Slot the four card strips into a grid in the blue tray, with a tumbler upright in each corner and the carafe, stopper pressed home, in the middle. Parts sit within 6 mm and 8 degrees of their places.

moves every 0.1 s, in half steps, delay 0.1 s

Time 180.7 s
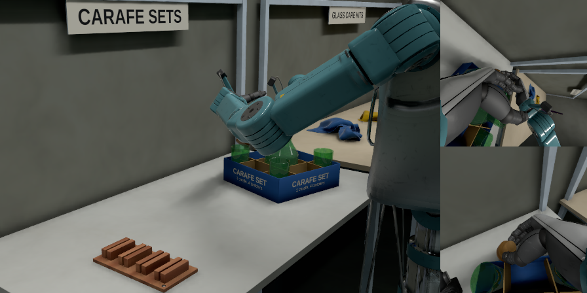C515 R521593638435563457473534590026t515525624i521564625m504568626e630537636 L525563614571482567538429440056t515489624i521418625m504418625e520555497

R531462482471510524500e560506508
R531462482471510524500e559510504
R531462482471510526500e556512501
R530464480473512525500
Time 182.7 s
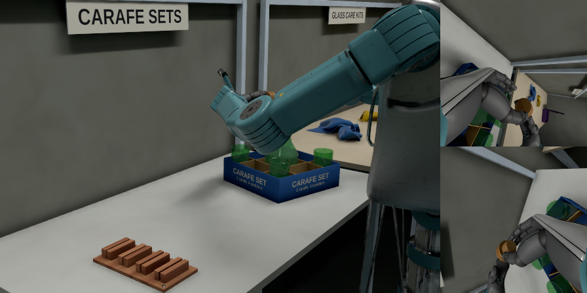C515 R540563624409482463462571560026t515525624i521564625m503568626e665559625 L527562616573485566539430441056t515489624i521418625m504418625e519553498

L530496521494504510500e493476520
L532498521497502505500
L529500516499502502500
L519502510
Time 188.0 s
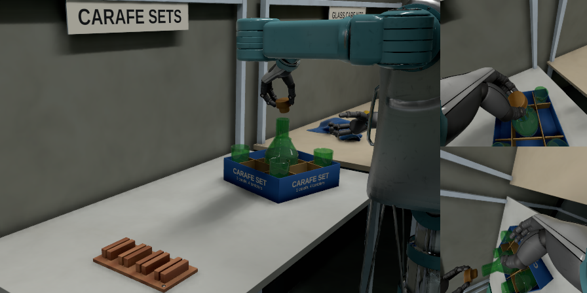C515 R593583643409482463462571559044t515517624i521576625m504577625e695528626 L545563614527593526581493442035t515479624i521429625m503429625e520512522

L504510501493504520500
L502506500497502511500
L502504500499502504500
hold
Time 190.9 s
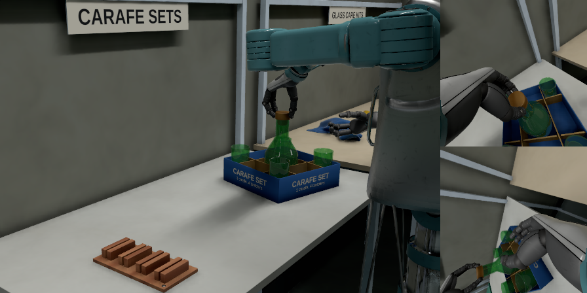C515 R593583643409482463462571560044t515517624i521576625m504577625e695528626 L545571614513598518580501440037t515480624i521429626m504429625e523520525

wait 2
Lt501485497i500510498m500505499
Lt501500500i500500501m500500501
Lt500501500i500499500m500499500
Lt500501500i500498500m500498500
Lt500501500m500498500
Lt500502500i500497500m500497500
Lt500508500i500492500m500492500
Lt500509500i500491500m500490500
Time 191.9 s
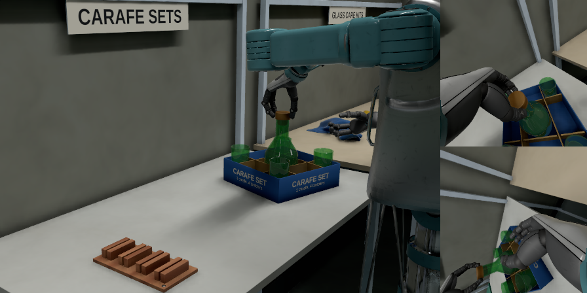C515 R593583643409482463462571559044t515517624i521576625m504577625e695528626 L545571614513598518580501439042t515483624i521426626m504426625e523520525

Lt500506500
Lt500502500
hold
hold
L500488500
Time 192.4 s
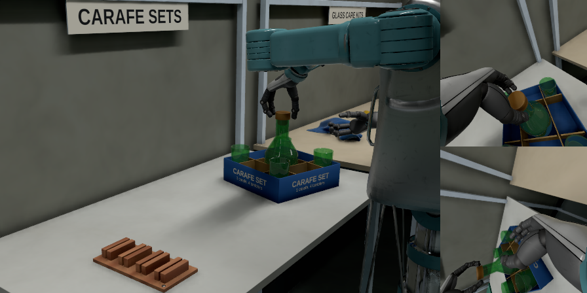C515 R593583643409482463462571559044t515517624i521576625m504577625e695528626 L545571614513598518580501440058t515490625i521418626m504417625e523520525

L500470498
L486460485
L463466460
L443482438e448488441
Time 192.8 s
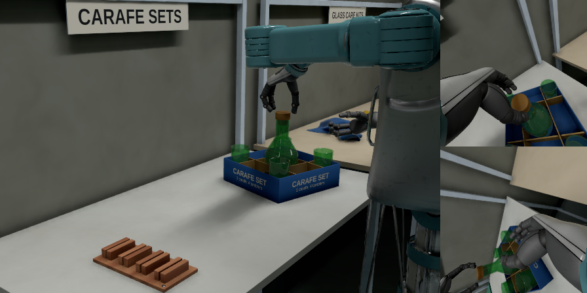C515 R593583643409482463462571559044t515517624i521576625m504577625e695528626 L544566613513598518580501439058t515490625i521418626m504417625e522517524

L432498426e442492424
L429510423e446500416
L429512423e451504411
L429512423e459504411
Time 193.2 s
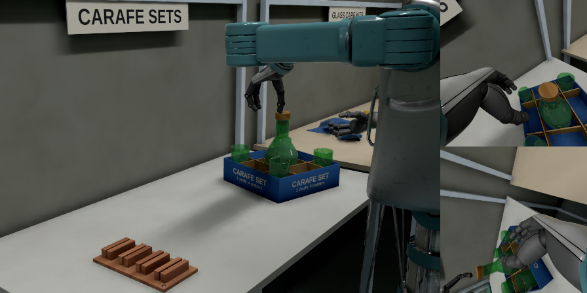C515 R593583643409482463462571559044t515517624i521576625m504577625e695528626 L531565598513598518580501440058t515490625i521418626m504417625e510516509

L429512423e465502408
L429512423e473502408
L429512423e481504406
L432512424e488502408
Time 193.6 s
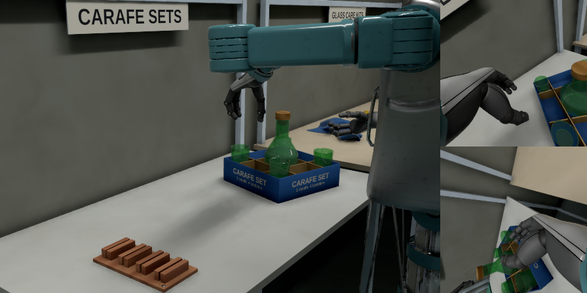C515 R593583643409482463462571559044t515517624i521576625m504577625e695528626 L514568579513598518580501439058t515490625i521418626m504417625e502517483

L435510428e493500413
L446510439e497498431
L461506458
L478502477
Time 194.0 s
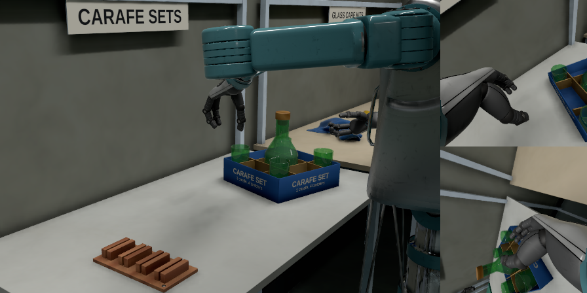C515 R593583643409482463462571560044t515517624i521576625m504577625e695528626 L502570566513598518580501439058t515490625i521418626m504417625e501517470

L491500490
hold
hold
hold
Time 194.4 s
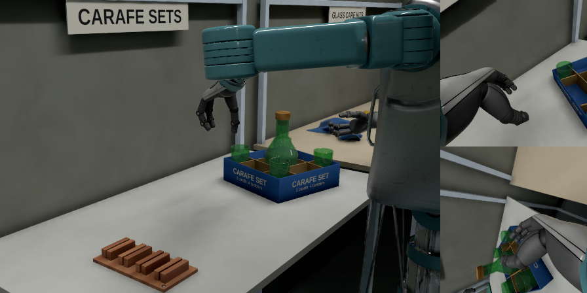C515 R593583643409482463462571559044t515517624i521576625m504577625e695528626 L499570562513598518580501439058t515490625i521418626m504417625e502516466

hold
hold
hold
hold
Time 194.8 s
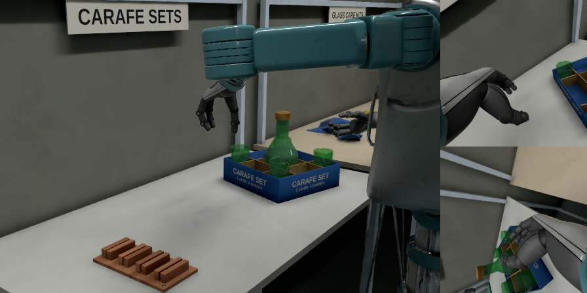C515 R593583643409482463462571560044t515517624i521576625m504577625e695528626 L500570563513598518580501439058t515490625i521418626m504417625e502516466

hold
hold
hold
hold
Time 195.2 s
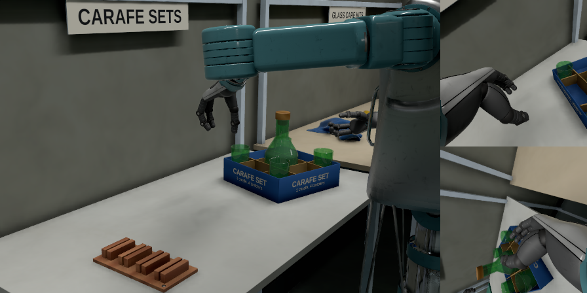C515 R593583643409482463462571559044t515517624i521576625m504577625e695528626 L500570563513598518580501440058t515490625i521418626m504417625e502516466

done
